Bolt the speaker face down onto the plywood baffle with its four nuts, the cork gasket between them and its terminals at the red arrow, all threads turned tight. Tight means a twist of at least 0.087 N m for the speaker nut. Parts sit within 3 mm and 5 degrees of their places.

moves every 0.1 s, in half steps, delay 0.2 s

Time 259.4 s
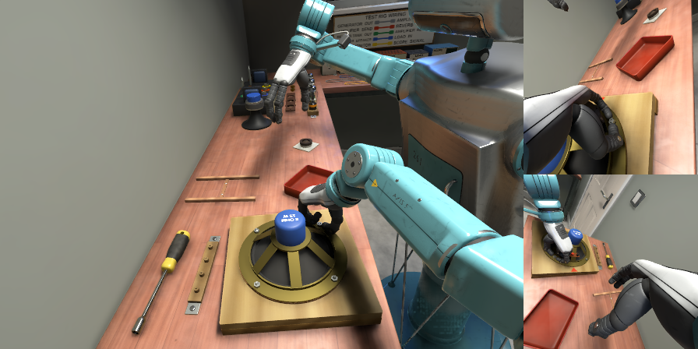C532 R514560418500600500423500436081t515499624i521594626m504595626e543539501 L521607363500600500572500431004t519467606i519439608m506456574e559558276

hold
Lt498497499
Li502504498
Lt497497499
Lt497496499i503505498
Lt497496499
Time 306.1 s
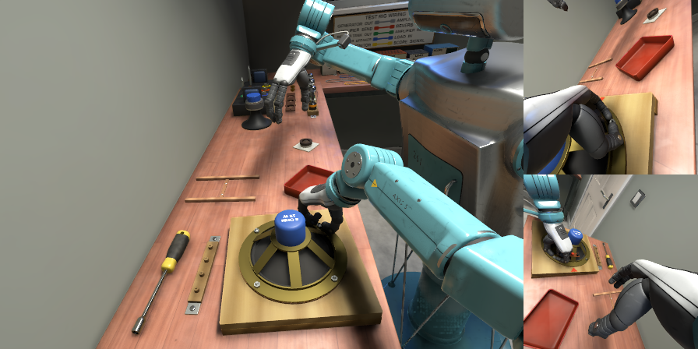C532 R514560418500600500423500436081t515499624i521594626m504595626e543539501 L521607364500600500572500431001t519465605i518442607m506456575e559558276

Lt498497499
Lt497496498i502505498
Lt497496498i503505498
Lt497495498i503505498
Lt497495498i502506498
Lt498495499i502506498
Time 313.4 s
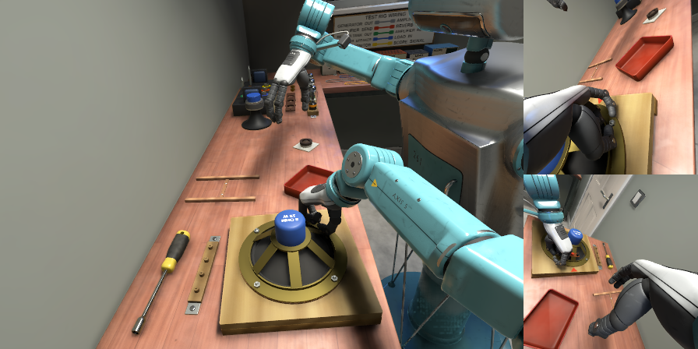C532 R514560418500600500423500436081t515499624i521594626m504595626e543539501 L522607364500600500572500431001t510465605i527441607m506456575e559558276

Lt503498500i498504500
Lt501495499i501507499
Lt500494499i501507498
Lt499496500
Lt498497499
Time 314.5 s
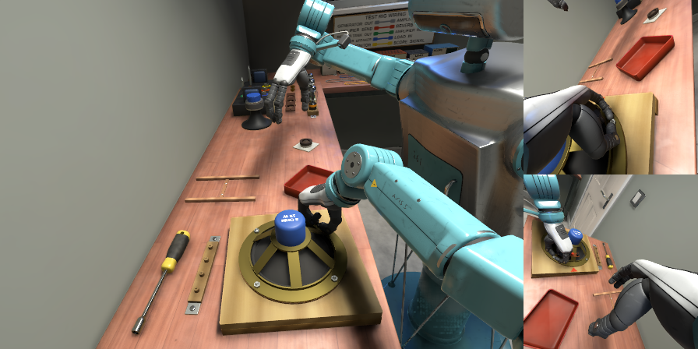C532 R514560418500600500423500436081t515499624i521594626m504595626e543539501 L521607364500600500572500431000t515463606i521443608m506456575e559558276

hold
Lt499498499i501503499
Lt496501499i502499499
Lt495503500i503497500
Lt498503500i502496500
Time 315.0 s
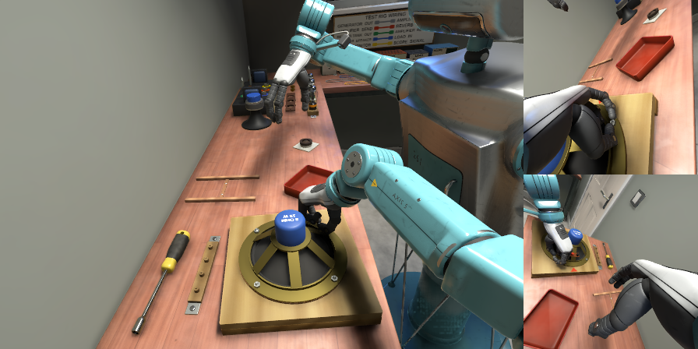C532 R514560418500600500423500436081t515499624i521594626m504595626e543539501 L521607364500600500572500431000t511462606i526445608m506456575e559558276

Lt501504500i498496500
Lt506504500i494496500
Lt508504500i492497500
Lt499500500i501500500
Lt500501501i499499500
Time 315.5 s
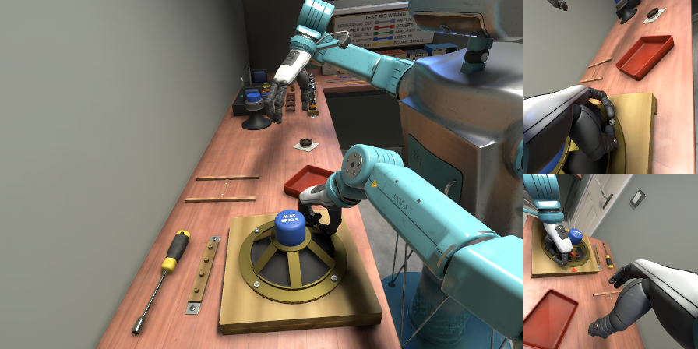C532 R514560417500600500423500436081t515499624i521594626m504595626e543539501 L521607363500600500572500431003t513466605i523439608m506456575e559558276

Lt502502501i496498500m500500499
hold
L500500500498494502500t503500501i497501500
L502500500496482506500t501499500
L502500500497472510500
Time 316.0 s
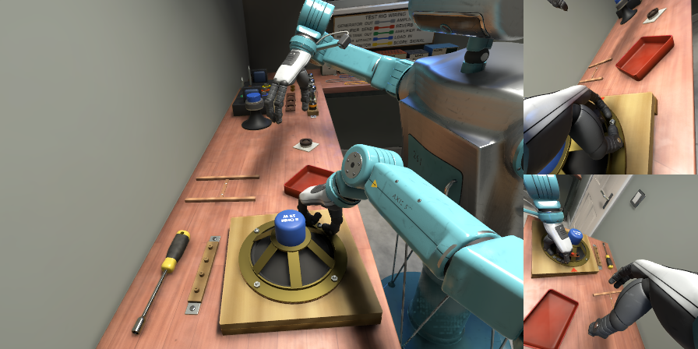C532 R514560418500600500423500436081t515499624i521594626m504595626e543539501 L521607363500600500572500431007t517468606i518437608m506456574e559558276

L502500500495468512500
L500498500495468512500e478496522
L500498500495470510500
L502498502495470510500
L502500502495470510500
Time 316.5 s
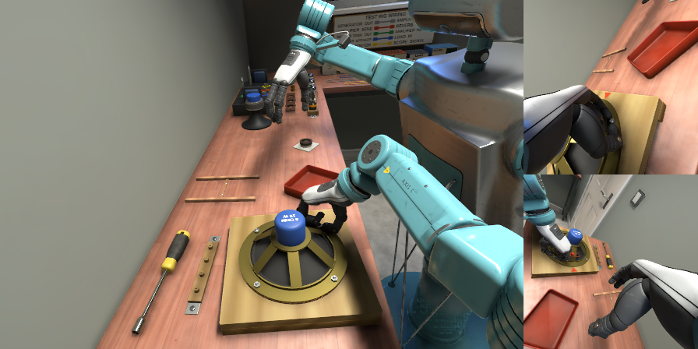C532 R514560418500600500423500436081t515499624i521594626m504595626e543539501 L521607363491600495587505451005t517467606i518439608m506456574e555558279

L502500500495470510500
L502500500495468512500
L502498502495468512500
L502498502495470512500
L500500500495470510500e472492550
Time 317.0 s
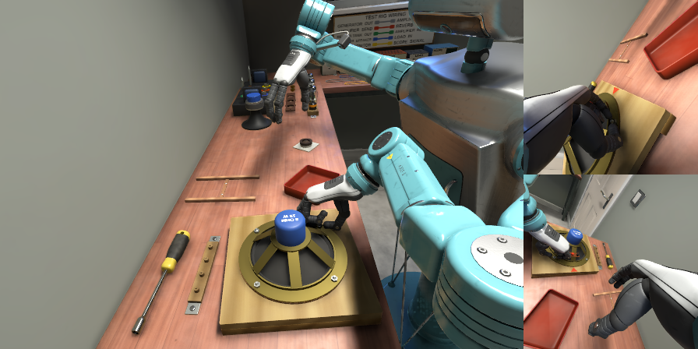C532 R514560418500600500423500436081t515499624i521594626m504595626e543539501 L522607363484598487596513477005t517467606i518439608m506456574e548559288

L500500500495470510500e472478554
L500500500495476508500e477474546
L500504500e488480527
Le497486508
hold
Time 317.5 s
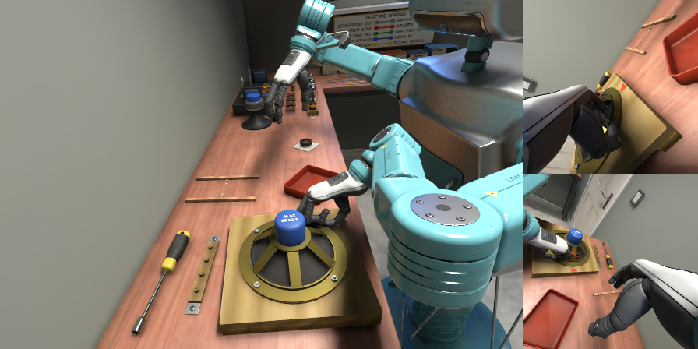C532 R514560418500600500423500436081t515499624i521594626m504595626e543539501 L522606363479596479598521500005t517467606i518439608m506456574e541556301

hold
hold
Lt500496500i500505500
Le500490502
hold
Li501505500
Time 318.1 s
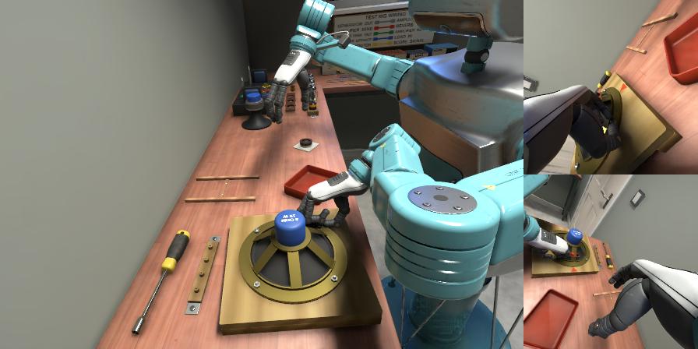C532 R514560418500600500423500436081t515499624i521594626m504595626e543539501 L522607363479596479598521500002t517465606i518441608m506456574e540554302

Lt500503500i500505500
L500502500t500502500i500502499
Lt501499498i501503497m500500498
Lt501496498i501504497m500500497
L502502500m500500497
Lt500496499i501505498m500500497
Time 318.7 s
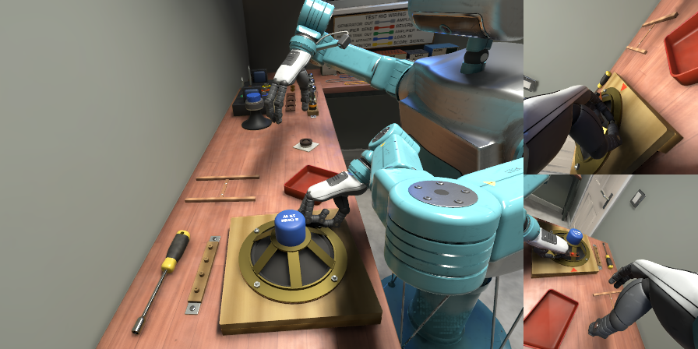C532 R514560418500600500423500436081t515499624i521594626m504595626e543539501 L521606363479596479598521500000t517465606i519444608m506456574e540553302

Lm500500497
Lm500500497
Li501506497m500500497
Lm500500497
Lm500500497
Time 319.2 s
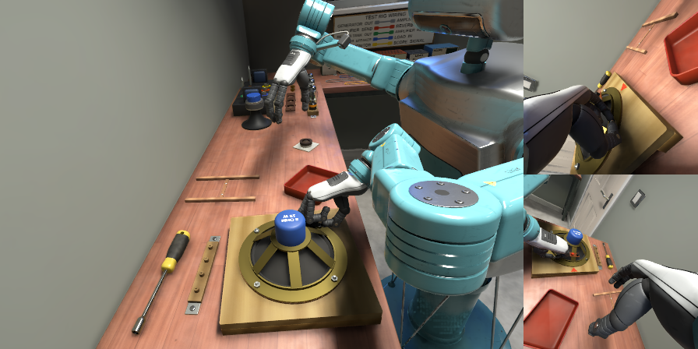C532 R514560418500600500423500436081t515499624i521594626m504595626e543539501 L521606363479596479598521500000t518464606i519444608m507456568e540553302

hold
Lm500500497
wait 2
Lt501491496i502511494m500499501e500490500
L502502500502502498500t502484491i503517489e504482498
L502502500502504496500t502480487i503521485e506480494
L500502502502506496500i502521484e505482492
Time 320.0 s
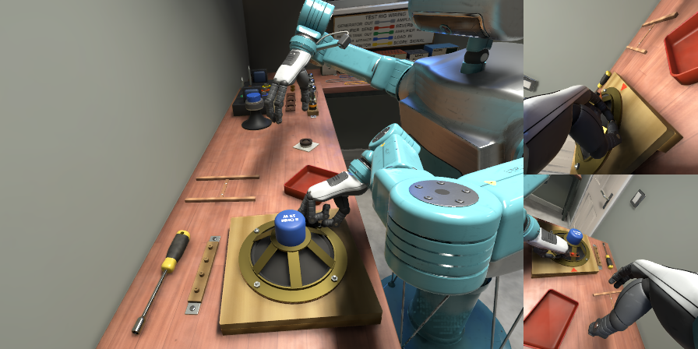C532 R514560418500600500423500436081t515499624i521594626m504595626e543539501 L521606363480596479598521500000t518464606i520444608m507456563e540552302

L500502500502506496500t503479486m500500499
L500502500502508496500i504522484
L500502500502508496500
L500502498502508496500m500500499
L500504498504508494500
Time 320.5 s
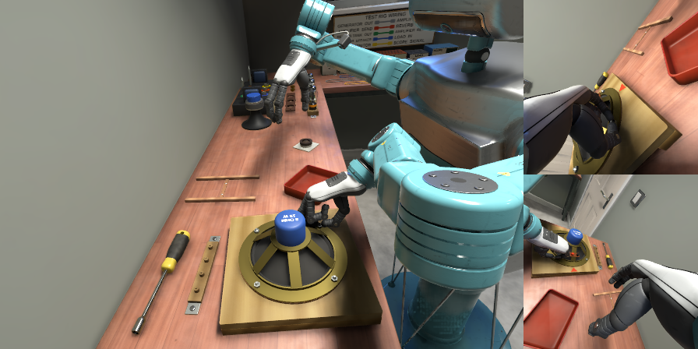C532 R514560418500600500423500436081t515499624i521594626m504595626e543539501 L521606363482597481598518496000t517464606i519444609m507455563e542549300

L500504498504508494500
L500504498502508494500
L500502498502508494500
L500504500504508494500
L502504500504508496500
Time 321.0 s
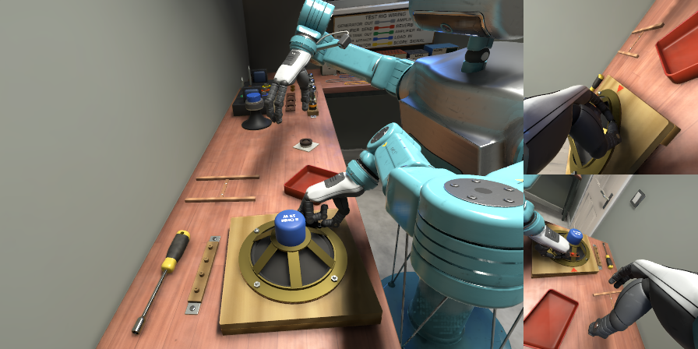C532 R514560418500600500423500436081t515499624i521594626m504595626e543539501 L521606363485598485599513489000t518464606i519444609m507455563e544548296

L502504500504510494500
L500504500504510494500
L500504500504510494500e510512479
L502502500504510494500
L502502500504510494500
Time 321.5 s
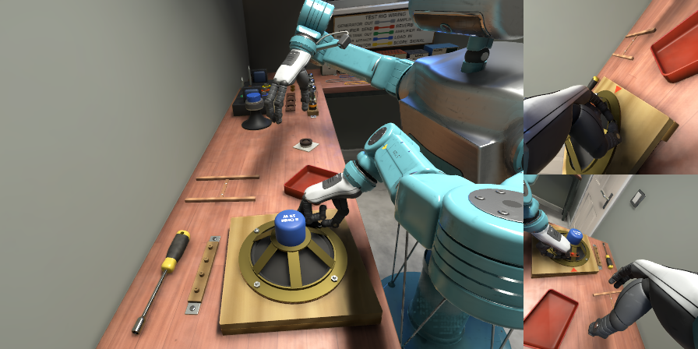C532 R514560418500600500423500436081t515499624i521594626m504595626e543539501 L521606363489599489598509482000t518464607i519444609m507455563e547549291

L502502500504510494500
L502502500504512494500
L502504500506512494500
L502504500506512496500
L502502500506512494500
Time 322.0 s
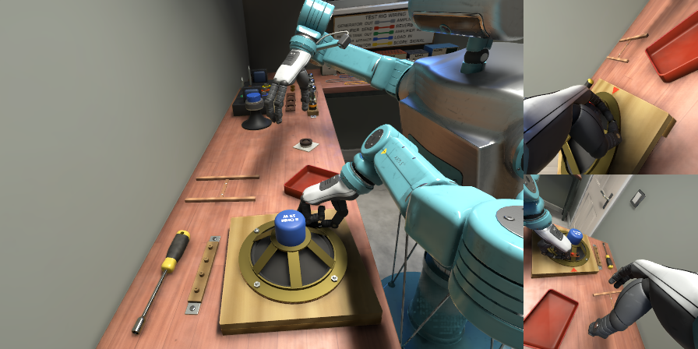C532 R514560418500600500423500436081t515499624i521594626m504595626e543539501 L521606363493600493597505474000t518464607i519444609m507455563e549550287

L500504500505514492500
L500504500507518491500
L502504500506518494500
L502504500504518498500
L502504500500518498500
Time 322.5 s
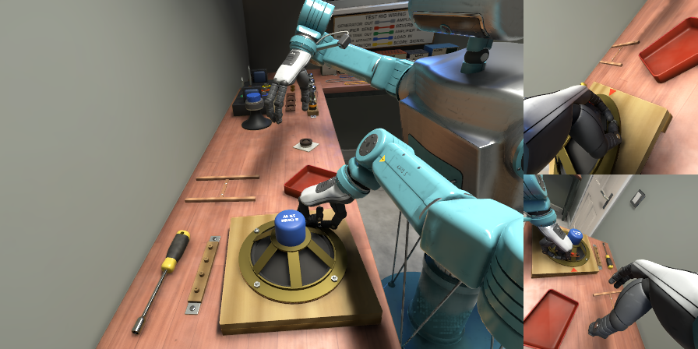C532 R514560418500600500423500436081t515499624i521594626m504595626e543539501 L521606363498600499593501464000t518464607i519445609m507455563e554551282

L502504500500520500500
L502504500500518500500
L502504500500518500500t503478484i505521484
L502504500500518498500
L502504500500518498500
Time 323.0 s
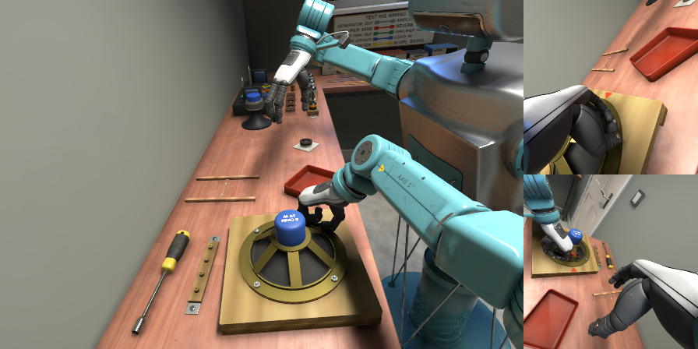C532 R514560418500600500423500436081t515499624i521594626m504595626e543539501 L521606363499600500586501450000t518464607i519444609m507455563e557552279

L502504500500518500500e508494495
L502504500500518500500
L502504500500516500500
L502504500500516500500
L502504500500516500500
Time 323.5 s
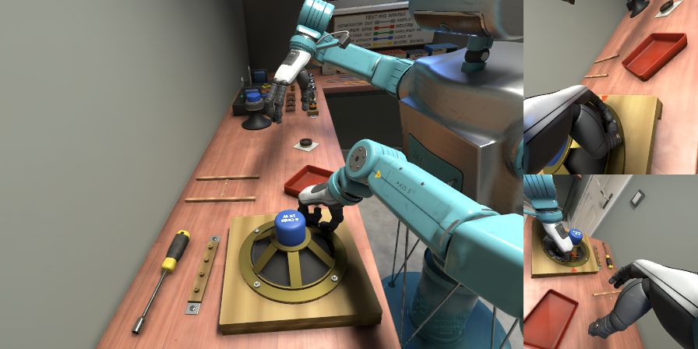C532 R514560418500600500423500436081t515499624i521594626m504595626e543538501 L521606363500600500578500437000t518464607i519444609m507455563e558551277

L502504500500516500500
L502504500500516500500
L502504500500516500500
L502504500500516498500
L502504500498516498500
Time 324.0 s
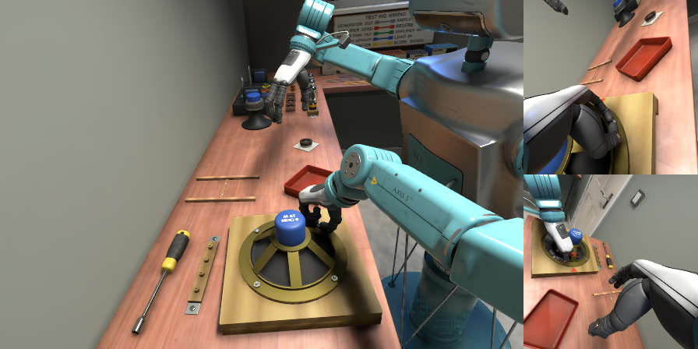C532 R514560418500600500423500436081t515499624i521594626m504595626e543539501 L521606364499600501569501427000t518464607i518444609m507455563e560551276

L502504500498516500500
L502504498500516500500
L502504498500514500500
L502504500500514500500
L502504500500514500500
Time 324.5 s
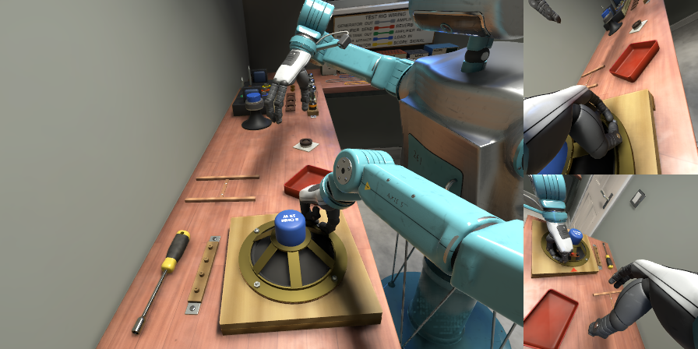C532 R514560418500600500423500436081t515499624i521594626m504595626e543539501 L521606364500600500559500419000t518464607i518444609m507455563e560551276

L502504500500514500500
L502504500500514500500
L502504500500514500500
L502504498498512498500
L502504498498512498500
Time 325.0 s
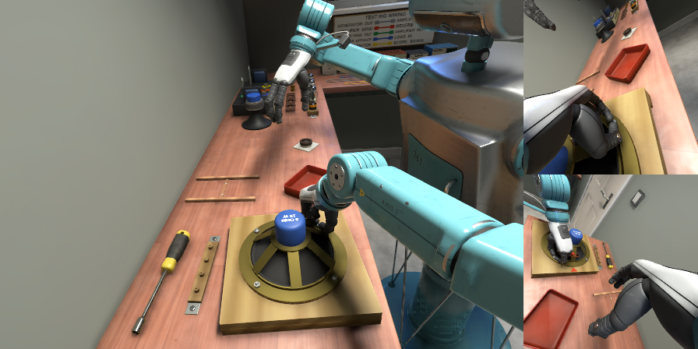C532 R514560418500600500423500436081t515499624i521594626m504595626e543538501 L521606364500600501549501413000t519464607i518444609m507455563e560552276

L502504500500512500500
L502504498500510500500
L504504498500508500500
L504504500498508500500
Lt500478483i505521484
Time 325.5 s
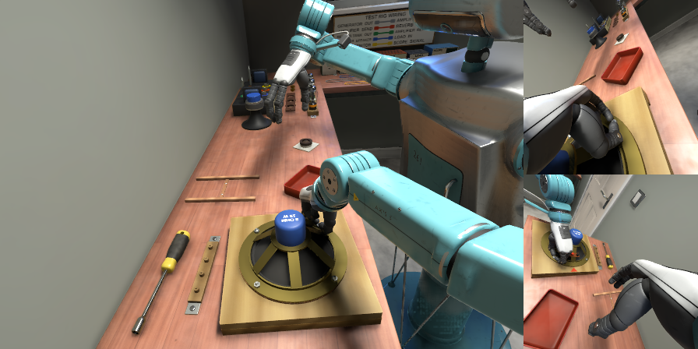C532 R514560418500600500423500436081t515499624i521594626m504595626e543539501 L521606364500600501541501409000t520464607i518444609m507455563e559552276

hold
hold
L500500500500500500500
hold
hold
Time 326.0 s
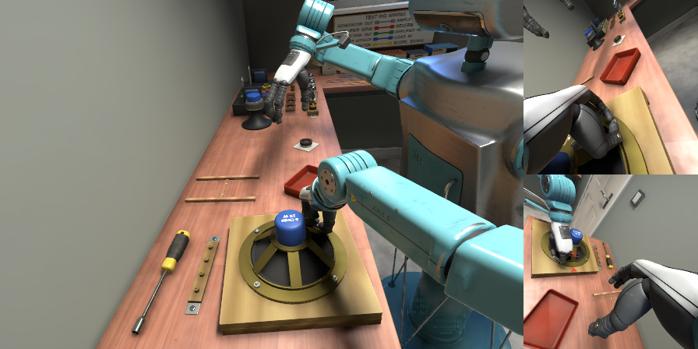C532 R514560418500600500423500436081t515499624i521594626m504595626e543539501 L521606364500600500538500408000t520464607i518444609m507455563e559553276

hold
Lt500485490i503514491
L502502500t500497499i501503499
L504504500500502500500t500501500i500499500
Lt500502500i500498500
Lt500503500i499497500
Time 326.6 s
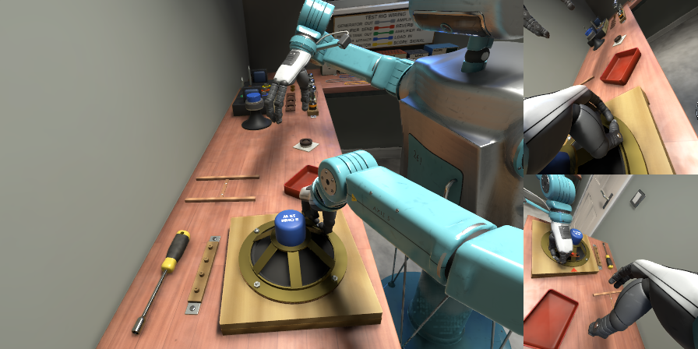C532 R514560418500600500423500436081t515499624i521594626m504595626e543538501 L521606364500600500539501408000t520465607i519444609m507455563e559553276

Lt500504500i499497500
Li499494500m500501503
Lt499501499i500496499m500501506
Li500498499m500500507
Lt498499499m500500506
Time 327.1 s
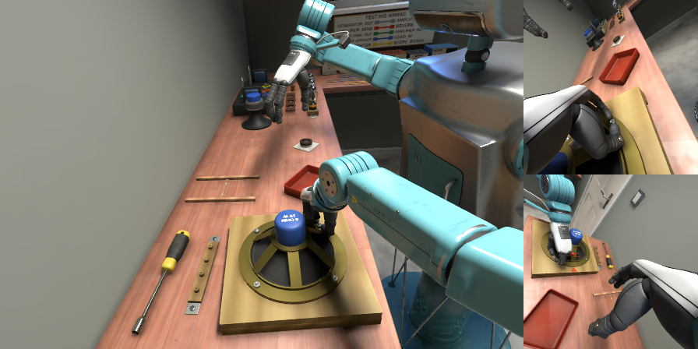C532 R514560418500600500423500436081t515499624i521594626m504595626e543539501 L521607364500600500538500407006t520469607i518439609m507456564e559553276

Lm500500505
Lt499500500m500501504
Lm500500502
Lm500500502
hold
hold
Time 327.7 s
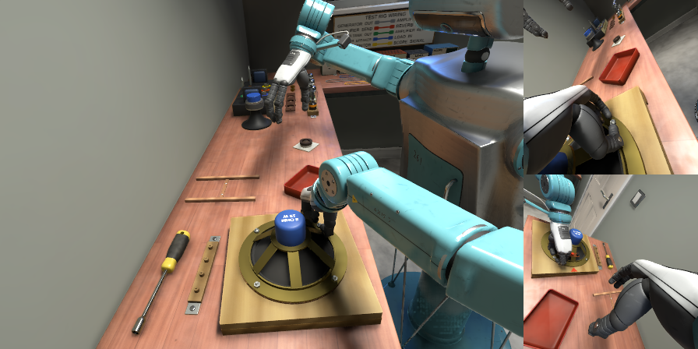C532 R514560418500600500423500436081t515499624i521594626m504595626e543538501 L521607364500600500538500407006t518468606i518438608m507457574e559553276

L498480500500494498500
L498456500500486496500
L500428500502476494500t500501500
L498408498501468492500
L491402491501464492500e510446503
L483410483501462490500e514450499
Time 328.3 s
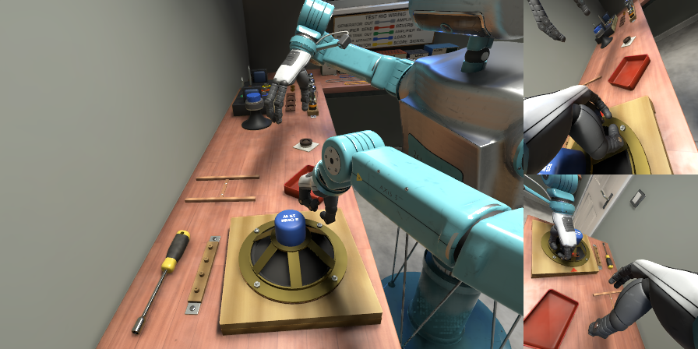C532 R514560418500600500423500436081t515499624i521594626m504595626e543539501 L521596364503600501549499413006t518468606i518438608m507457574e560549276

L469430466503460490500e516466497
L454450451503460490500e516480493
L439474434501462490500e513494491
L428490423501462492500e511500491
L421498416501462492500
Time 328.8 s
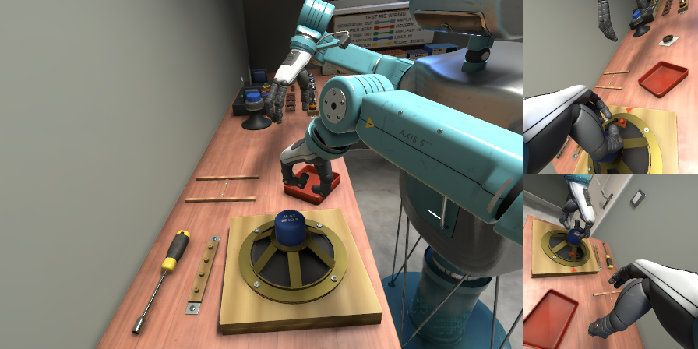C532 R514560418500600500423500436081t515499624i521594626m504595626e543539501 L514577356511599506576496435007t518469606i518438608m507457574e563539275

L421502414501462492500
L426514419501462492500
L436528429501460490500
L454548449499460490500
L472566468499462492500e496510500
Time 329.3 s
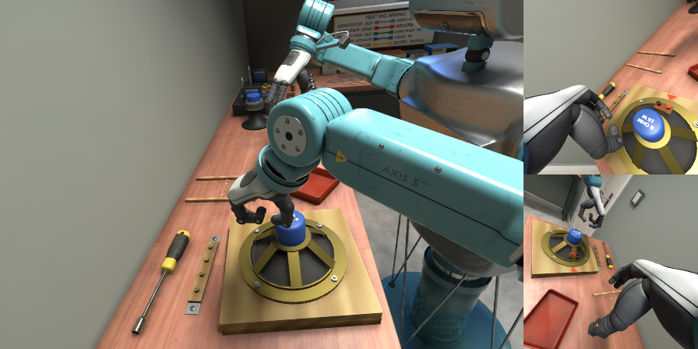C532 R514560418500600500423500436081t515499624i521594626m504595626e543538501 L494578335516598513593489465007t518469606i518438608m507457574e564540274

L485586485502464494500
L496592494502468494500
L500578500500480496500
L500554500500492498500
L500528502
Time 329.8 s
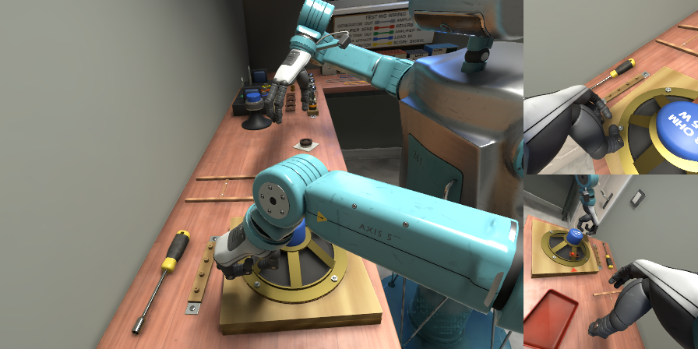C532 R514560418500600500423500436081t515499624i521594626m504595626e543539501 L489598329519596519598482495007t518469606i518438608m507457574e563545274

hold
hold
hold
L500508500t500499500i500501500
L500516500t500497499i500504498m500500498
L500522500t500499500i500501500m499500500
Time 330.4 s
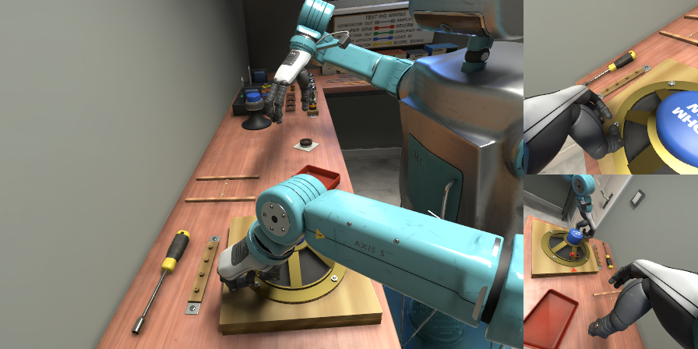C532 R514560418500600500423500436081t515499624i521594626m504595626e543539501 L489603329519596519598481497007t518469606i518438608m507457574e562548274

L500518500
L500512500m500500501
L500506500
hold
hold
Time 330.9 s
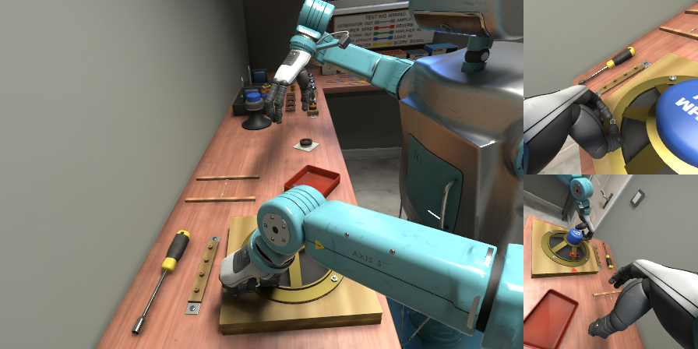C532 R514560418500600500423500436081t515499624i521594626m504595626e543539501 L489607329519596519598481497004t518468606i518439608m506457574e562550274

Lt500498500i500502500
Lt500495500i500504500
hold
Li501504501
Lt500503500i500504501
Lt500502500i499500500
L502504500t500500499i500501499m500500499
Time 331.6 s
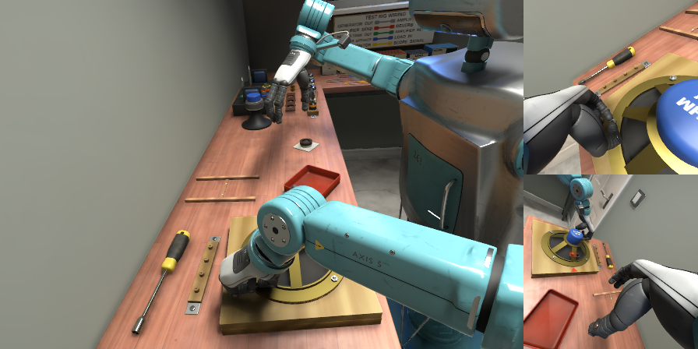C532 R514560418500600500423500436081t515499624i521594626m504595626e543539501 L489607329519596520598481497000t518464606i519443607m506457574e562550274

Lt501496498i501503498m500500497
Li501504498
Lt501496498i501505498m500500497
Lt500496498m500500497
Lm500500497
Lm500500497
